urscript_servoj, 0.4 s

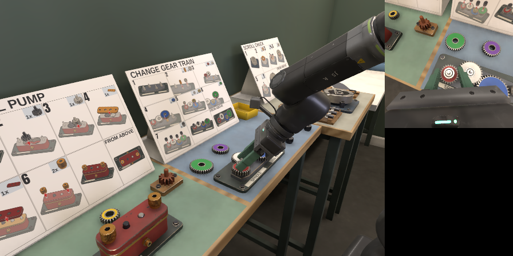R joints 2 12 115 48 30 105, 441 24 58, 50 35 -79, 58 -82 0, 43. Torso joints 377. Camera 57 524 442, 69 -59 -42, -65 -76 -1
servoj([0.0428, 0.2100, 2.0035, 0.8377, 0.5289, 1.8267])
rq_move(156)
set_torso([0.377])

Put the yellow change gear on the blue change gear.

servoj([-0.0179, 0.1756, 1.9743, 0.7225, 0.5677, 1.9595])
